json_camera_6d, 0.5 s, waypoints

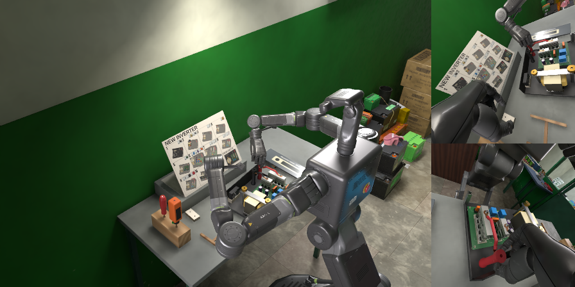R 229 106 2052, 1 82 58, 18 57 -80, 11, tips 14 28 124, 15 63 125, 6 44 71, -10 40 63, -21 39 57. L 10 175 1670, 1 82 58, 0 58 -82, 19, tips 15 -23 124, 15 -71 125, 6 -43 74, -10 -40 66, -22 -39 59. Base. Camera 1375, -1 -82 -57
{"right": {"position": [0.229, 0.106, 2.052], "rotation": [0.984, -0.108, 0.142, 0.178, 0.566, -0.805], "gripper": 0.011, "thumb": [0.014, 0.028, 0.124], "index": [0.015, 0.063, 0.125], "middle": [0.006, 0.044, 0.071], "ring": [-0.010, 0.040, 0.063], "little": [-0.021, 0.039, 0.057]}, "left": {"position": [0.010, 0.175, 1.670], "rotation": [1.000, -0.003, -0.007, -0.004, 0.578, -0.816], "gripper": 0.019, "thumb": [0.015, -0.023, 0.124], "index": [0.015, -0.071, 0.125], "middle": [0.006, -0.043, 0.074], "ring": [-0.010, -0.040, 0.066], "little": [-0.022, -0.039, 0.059]}, "base": [0.000, 0.000, 0.000]}

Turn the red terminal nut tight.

{"right": {"position": [0.231, 0.106, 2.053], "rotation": [0.712, 0.397, -0.579, -0.702, 0.413, -0.580], "gripper": 0.000, "thumb": [0.017, 0.044, 0.120], "index": [0.018, 0.048, 0.120], "middle": [0.006, 0.044, 0.067], "ring": [-0.010, 0.040, 0.058], "little": [-0.021, 0.040, 0.054]}, "left": {"position": [0.011, 0.174, 1.670], "rotation": [1.000, -0.002, -0.007, -0.005, 0.578, -0.816], "gripper": 0.019, "thumb": [0.016, -0.023, 0.124], "index": [0.015, -0.071, 0.125], "middle": [0.006, -0.044, 0.074], "ring": [-0.010, -0.040, 0.066], "little": [-0.021, -0.039, 0.060]}, "base": [0.000, 0.000, 0.000]}
